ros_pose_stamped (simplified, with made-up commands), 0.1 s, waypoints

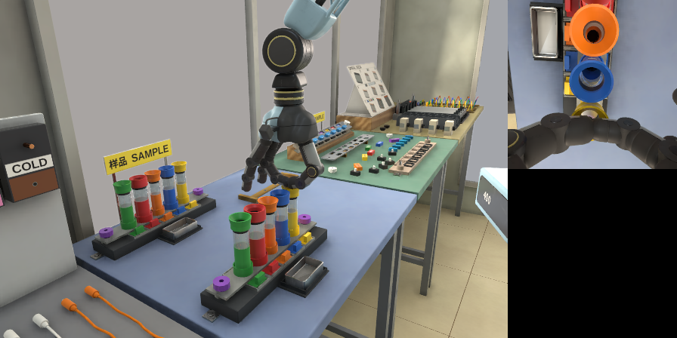R 547 -68 149, 0 0 -100, 93 -36 0, 0, tips 0 -9 156, 30 93 177, 0 7 157, -30 93 177. Base. Camera 428 648 426, 25 -92 -31, -97 -25 -4
pose: {position: {x: 0.5468, y: -0.0675, z: 0.1486}, orientation: {x: -0.826, y: -0.564, z: -0.002, w: 0.000}}
gripper: {position: 0.0000}
thumb: {thumb_x: 0.0000, thumb_y: -0.0093, thumb_z: 0.1557}
index: {index_x: 0.0303, index_y: 0.0930, index_z: 0.1770}
middle: {middle_x: 0.0000, middle_y: 0.0065, middle_z: 0.1574}
ring: {ring_x: -0.0303, ring_y: 0.0928, ring_z: 0.1771}
base: {forward: 0.0000, left: 0.0000, turn_left: 0.000}

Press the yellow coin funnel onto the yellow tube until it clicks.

pose: {position: {x: 0.5460, y: -0.0677, z: 0.1265}, orientation: {x: -0.829, y: -0.560, z: 0.000, w: 0.001}}
thumb: {thumb_x: 0.0000, thumb_y: 0.0068, thumb_z: 0.1450}
index: {index_x: 0.0303, index_y: 0.0923, index_z: 0.1771}
middle: {middle_x: 0.0000, middle_y: -0.0204, middle_z: 0.1390}
ring: {ring_x: -0.0303, ring_y: 0.0931, ring_z: 0.1772}
base: {forward: -0.0008, left: 0.0000, turn_left: 0.000}
